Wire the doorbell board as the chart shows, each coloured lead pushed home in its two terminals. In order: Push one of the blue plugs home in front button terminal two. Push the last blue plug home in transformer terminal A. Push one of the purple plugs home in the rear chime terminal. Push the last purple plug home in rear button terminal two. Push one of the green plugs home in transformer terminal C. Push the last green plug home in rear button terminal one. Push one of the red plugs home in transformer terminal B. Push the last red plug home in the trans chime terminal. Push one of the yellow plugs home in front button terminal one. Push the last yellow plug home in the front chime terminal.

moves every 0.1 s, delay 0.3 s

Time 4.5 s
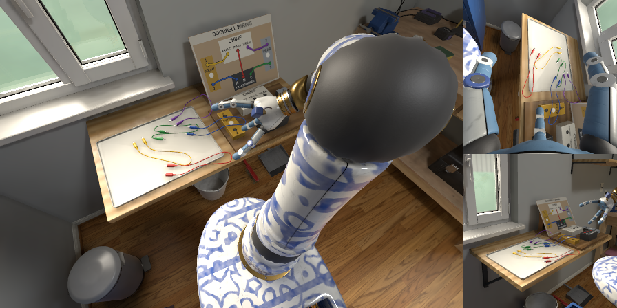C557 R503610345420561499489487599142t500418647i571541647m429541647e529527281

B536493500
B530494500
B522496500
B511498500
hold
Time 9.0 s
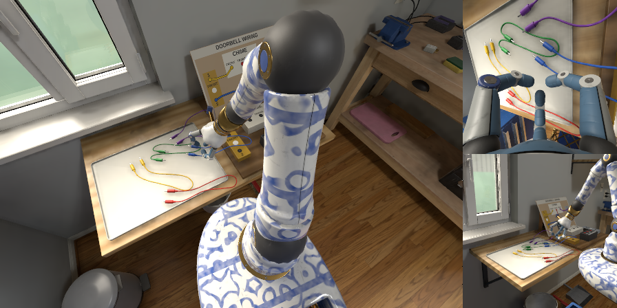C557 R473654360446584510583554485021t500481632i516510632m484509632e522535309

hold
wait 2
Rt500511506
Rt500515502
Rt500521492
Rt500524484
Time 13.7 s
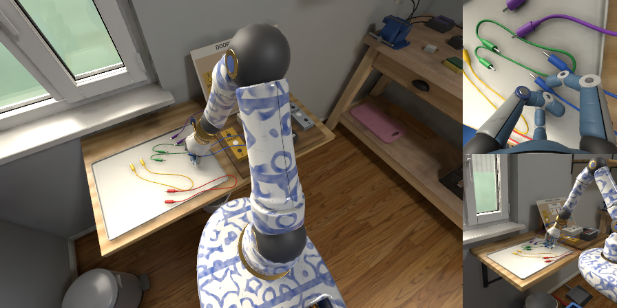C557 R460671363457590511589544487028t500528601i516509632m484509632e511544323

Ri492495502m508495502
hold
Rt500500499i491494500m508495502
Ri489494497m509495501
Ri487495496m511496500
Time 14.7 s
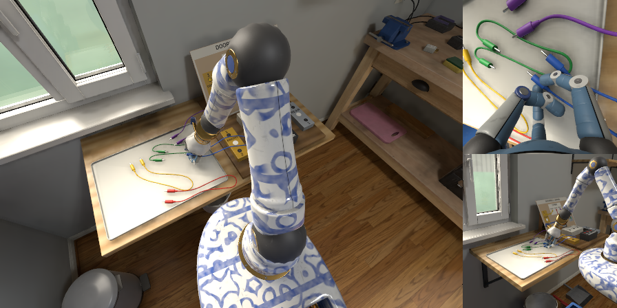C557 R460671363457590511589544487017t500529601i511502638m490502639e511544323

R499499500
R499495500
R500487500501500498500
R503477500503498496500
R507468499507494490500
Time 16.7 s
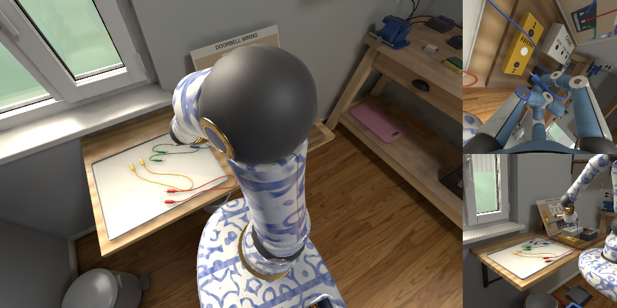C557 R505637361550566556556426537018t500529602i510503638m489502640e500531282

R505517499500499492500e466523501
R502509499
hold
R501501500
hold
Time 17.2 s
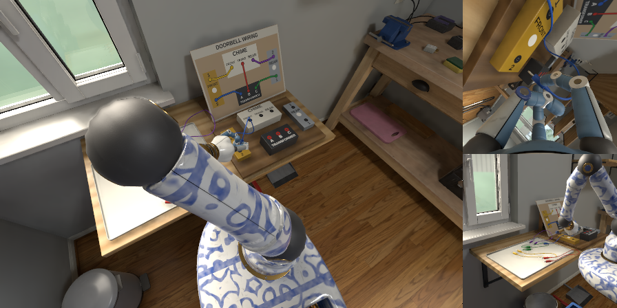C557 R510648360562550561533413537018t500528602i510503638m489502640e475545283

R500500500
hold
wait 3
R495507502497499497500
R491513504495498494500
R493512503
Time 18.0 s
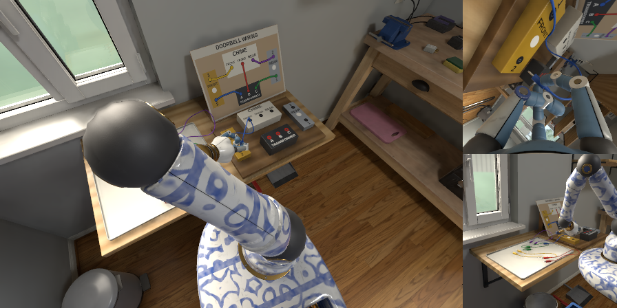C557 R510649360562550560533413538018t500529602i510503638m489502640e475545284

R499508501499500499500
R503505500
R503503501
R504503501
R504502500
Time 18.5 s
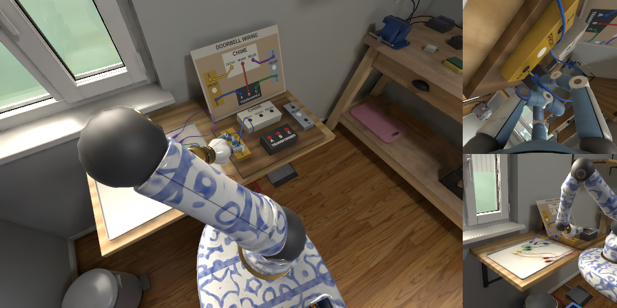C557 R507654361564549559528414542018t500529602i510503638m489502640e469551286

R502502500
R500502500
R498503499
R498503499
R498504499
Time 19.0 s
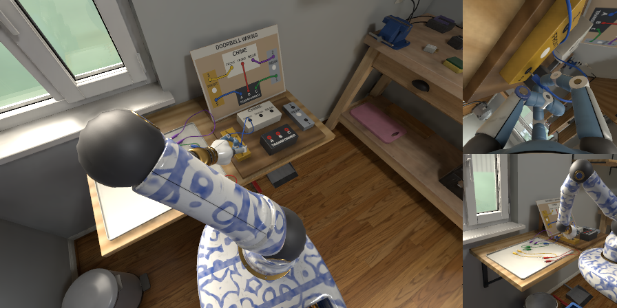C557 R509655361564549559528414542018t500529602i510504638m489502640e468552287

R499505499
hold
hold
R500500501
hold
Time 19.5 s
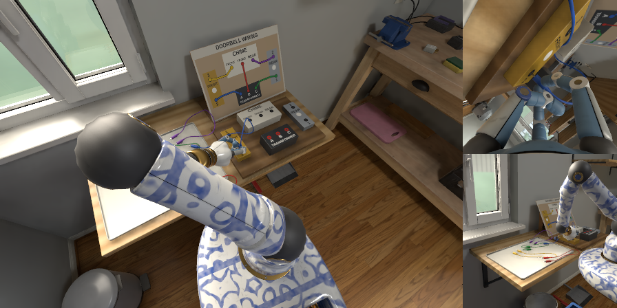C557 R508657361564549559528414542019t500529602i510505639m489504640e466553287

hold
hold
hold
hold
hold
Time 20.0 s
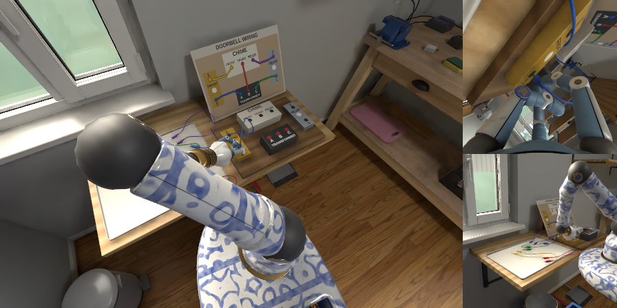C557 R508657361564549559528414542018t500529602i510505639m489503640e466553287

Rt500500498i508505498m492505498
Rm492506498
Rt500500499i508506498m492507498
Rt500500501i514509504m488509502
Ri511506506m489507506
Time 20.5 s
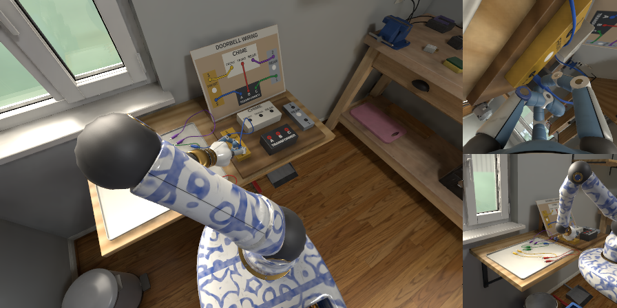C557 R508657361564549559528414542024t500529601i514507636m485506638e466553287

Rt500500502i504503505m495503505
Ri500500504m500501504
Ri499500504m501501504
Ri501501504m500501503
hold
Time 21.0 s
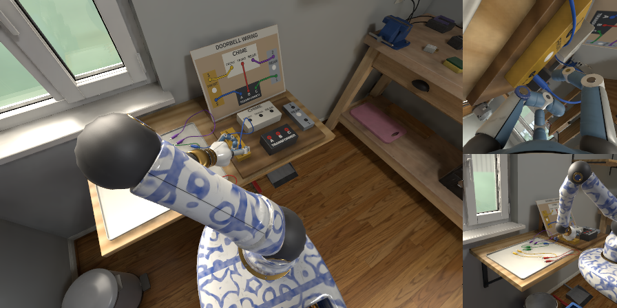C557 R508657361564549559528414542042t500529602i525514642m474514644e466553287

hold
R497498497t500477521i507504494m493504494
R495496494t500453530i502501487m498501487
R495493494498500502500i501500487m500500487
R496492496496500504500i495497492m505497492
R499493498491501510500i492495497m508495497
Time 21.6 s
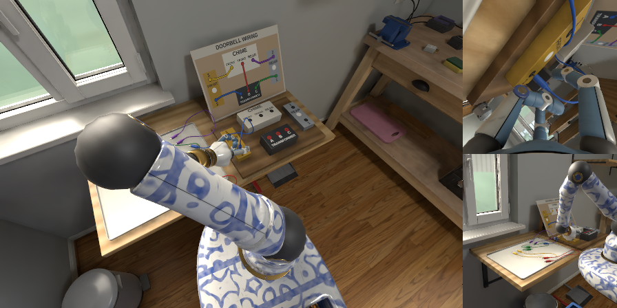C557 R507657360564549559528414542039t500518615i528516643m472516643e467552286

R501495500486502516500i490494499m510494499
R506497503479503523500t500502498i498499498m502499498
R508499505474503529500t500498500i502501500m498501500
R509501508474503531500t500499500i497498500m503498500
R509503510477502529500t500503498i491495496m510494496
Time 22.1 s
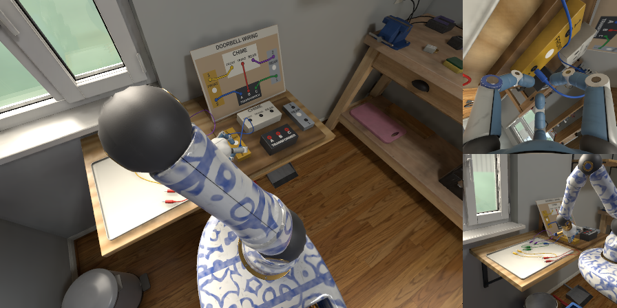C557 R506654358554570548544429555026t500482633i520511632m481511633e489537291

R507505510480502525500t500511492i481489488m519489487
R505506508484501519500t500500501i500500501m501500501
R503505504489501513500t500495503i504502505m495503505
R501504501495501507500t500493505i508505508m492505508
Rt500497501
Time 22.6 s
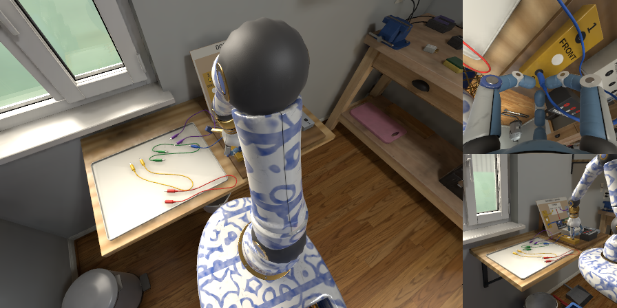C557 R510656362512599509569485571006t500488628i510505626m491505626e513533303

Ri501501501m499501501
hold
hold
hold
Rt500504500i496498499m504497499
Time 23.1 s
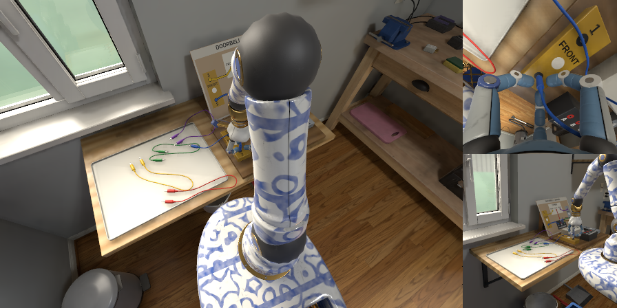C557 R510657362503600503570496571022t500481632i517510633m484510633e515534306

R501501500t500505500i495497499m505497499
R501501501i495497500
Rt500504500i496498500m504497500
Rt500503500i496498500m504498500
R500500500t500499500i500499500m504498500
R499501499t500499500i499499500m501500500
R499503499t500507495i490494492m510494492
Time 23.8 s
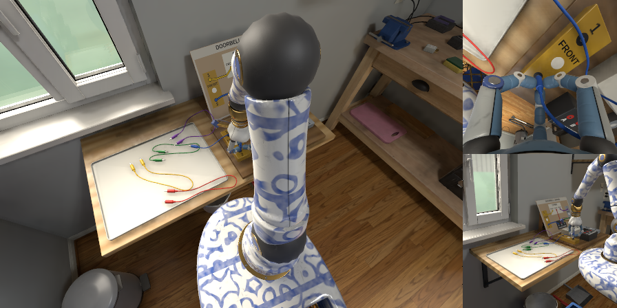C557 R510658362503600503570496571011t500486632i512507633m489507632e514534306

R499504499t500515490i481489483m517490484
R500506499t500516489i480489482m518489483
R500507500t500516488i479488480m519488481
R500508500t500518487i477486478m521487479
R500509500t500519486i476485476m522486477
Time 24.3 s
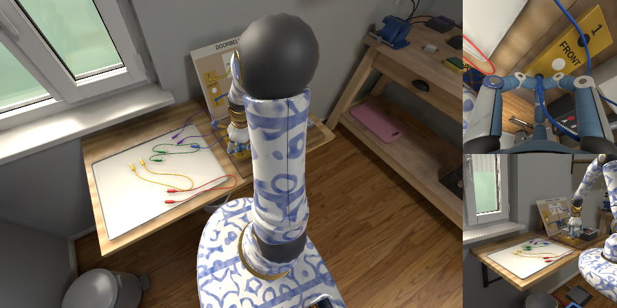C557 R510658362503600503570496571007t500487631i510506632m492505631e514534307

R500510500m523486477
hold
hold
R500500501
hold
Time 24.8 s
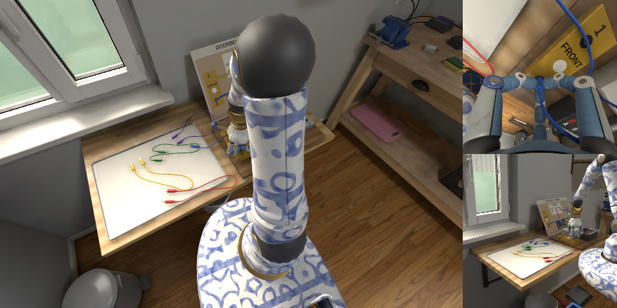C557 R509660362503600503570496571007t500488631i510506631m492505631e514535308

hold
hold
R500500500
hold
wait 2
Rt500518486i477486476m522487477
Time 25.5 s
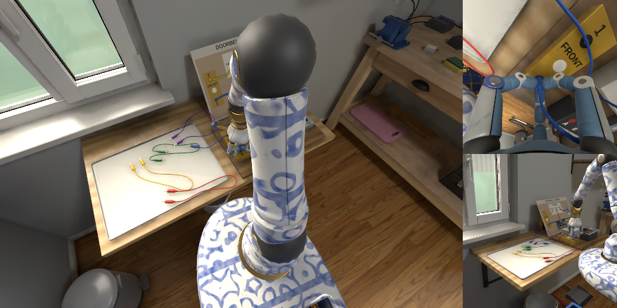C557 R510660362503600503570496571007t500488632i510506632m492505632e514535307

R500502500t500509494i487492490m512493490
R500504500t500499500i499500500m501500500
R500506500i501500500m499500500
Rt500498500i502501500m499501500
Rt500498500i502501500m498501500
Rt500497500i503502500m497502500
Rt500494500i505503500m493504500
Rt500496501m494503501
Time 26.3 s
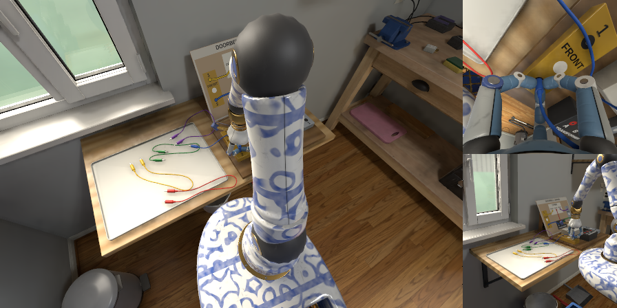C557 R510661362503600503570496571011t500485631i511507632m490506632e513535308

Rt500498501
Ri502500501
R500499500
R500497500
R500495500
R500494499
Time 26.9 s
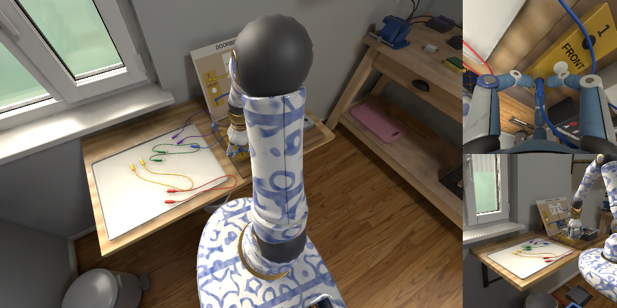C557 R510661362503600503570496571022t500480633i516510632m484509632e513535308

R500489500
R500481500
R499473500
R498469501500502501500
R491467502500508505500
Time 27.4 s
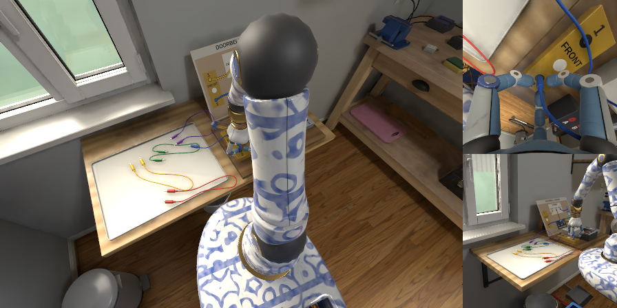C557 R509657362503600503570496571023t500481633i517510633m484509632e515533304

R482466504500515509500
R473470507500520513500
R466477508500523515500
R461487510499524516500
R457497511497524516500
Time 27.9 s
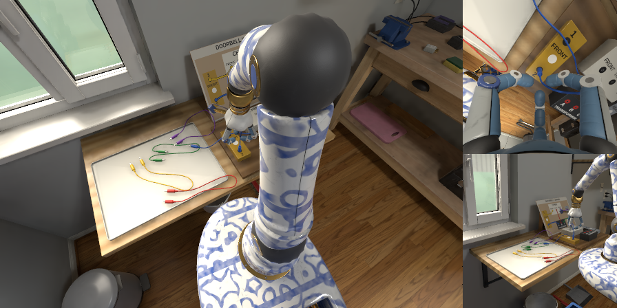C557 R504640363494600504580503559023t500481633i517510633m484509632e519530295

R460512510496524517500
R467526508495524518500
R475535506494523518500
R479541505492522517500
R483539504493519514500
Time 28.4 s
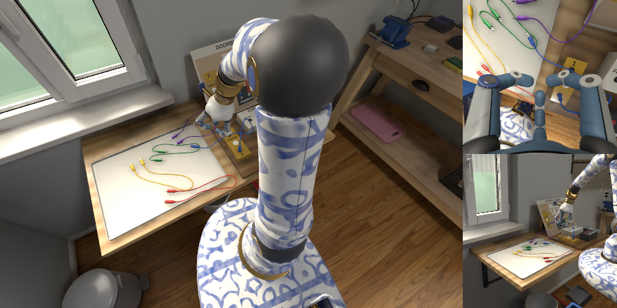C557 R482638369468594508593531518023t500481633i517509633m484509632e516532300

R487533503495513510500
R492523502498507506500
R496514501499503503500
R499506500
hold
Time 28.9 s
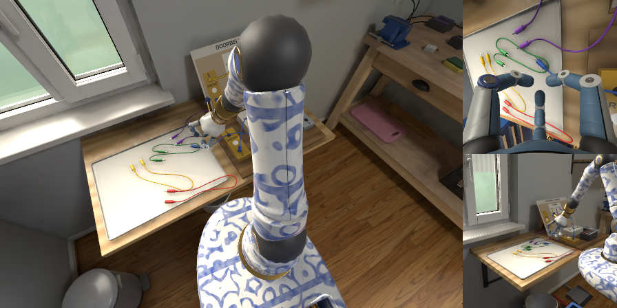C557 R471657371448585511583553484023t500481633i517509633m484509633e514539316

hold
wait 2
Rt500507504
Rt500513505
Rt500519496
Rt500524485
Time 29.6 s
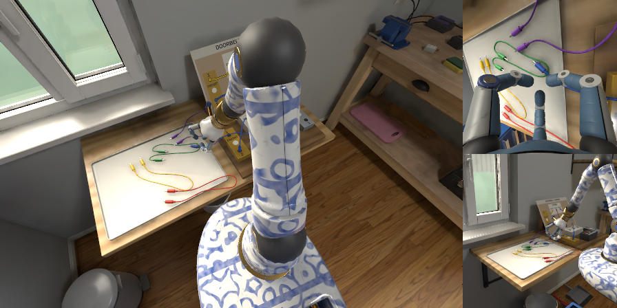C557 R470659371447584511582554482023t500481633i517509633m484509633e514540317

Rt500523483
Rt500521481
Rt500518480
Rt500513483
hold
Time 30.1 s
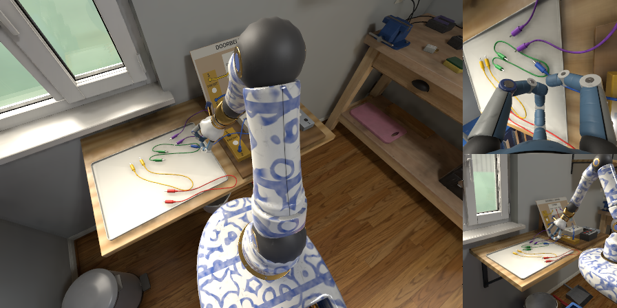C557 R470659371447584511582554482018t500512621i517509633m484509633e514540317

hold
R495505501500501500500t500501499
R489510502
R483516504501501500500
R480519505501502500500
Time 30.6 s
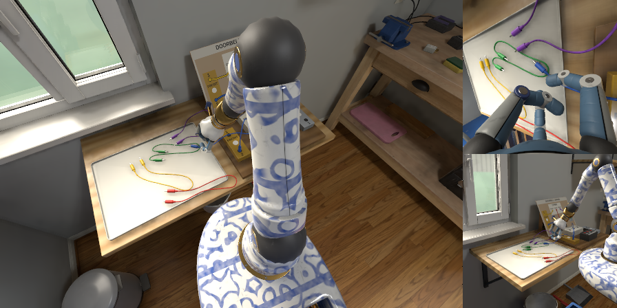C557 R470659371447584511582554482028t500528602i517509633m484509633e514540318

R484519504
R490517502t500500499
R495512501
R498506500t500500499
R500502500
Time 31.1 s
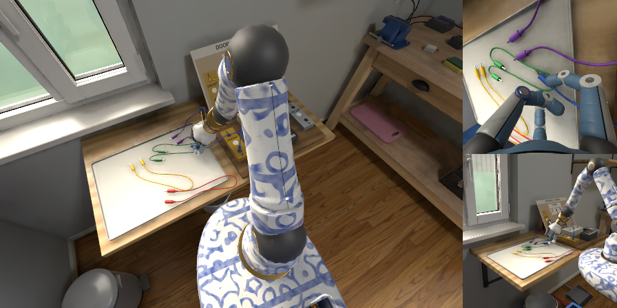C557 R462669373448584513582554481028t500528602i517509633m484509632e510546326

hold
Rt500500501i500501500
hold
Rt500500501
hold
hold
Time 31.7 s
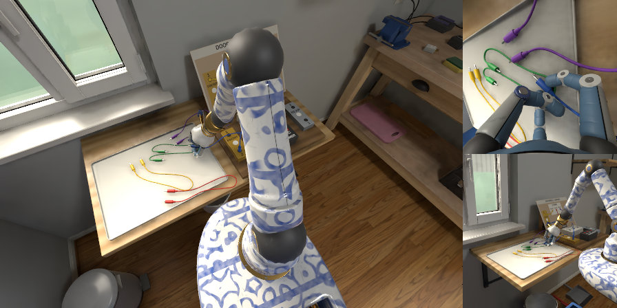C557 R461671373448584513582554481028t500528602i517509632m484509632e510547327

Rt500500499i491496502m509495502
hold
Ri491496501m510495500
Ri489495498m512495497
Ri488497498m513496496
Rt500500501i486499497m514497494
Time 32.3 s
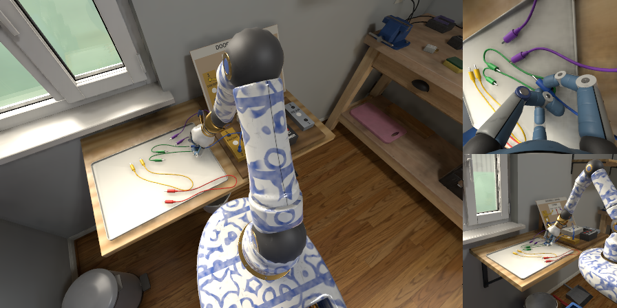C557 R461671373448584513582554481020t500528601i512505634m488505635e510547327

Ri484501494
hold
hold
R499498500
R499495500
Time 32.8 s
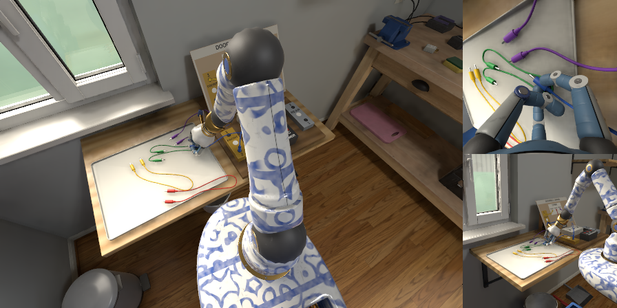C557 R461671373448584513582554481018t500528602i510502637m489502637e510547327

R500487500501500500500
R503479500503499499500
R507470499509497495500
R511463498514494490500
R515457497516492486500
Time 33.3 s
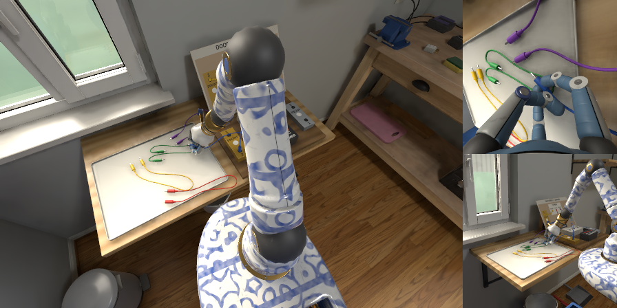C557 R461667373448584514582554481018t500528602i509505638m488502638e511544322

R517456498516492483500
R518458499515492480500
R521461499513493478500
R530472499511493476500
R540484500509494475500
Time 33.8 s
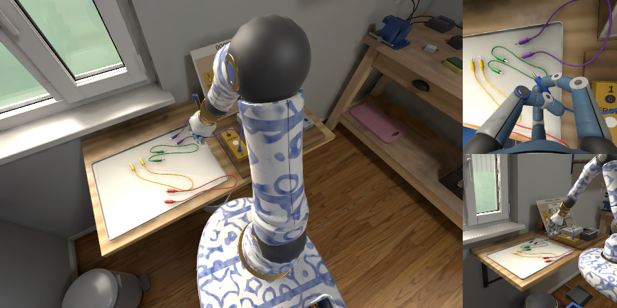C557 R469646373465588531593536505018t500528602i509506638m488502638e512531297

R547494501507495474500
R550498501506496473500
R552500500505496472500
R552500500504497472500
R553500500503498472500
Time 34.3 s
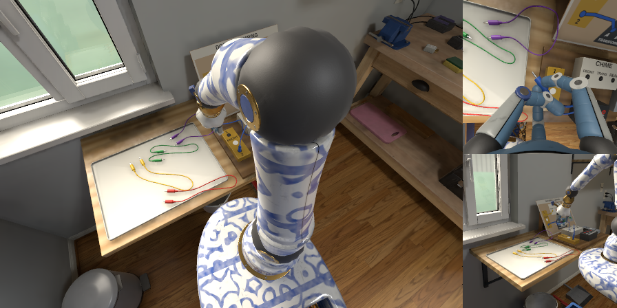C557 R489635373499590544598491520018t500528602i509506638m488502638e516528285

R552501500502498472500
R551502500500499472500
R550504499499500471500e464509510
R543510499499500472500e447517516
R533517499499500474500
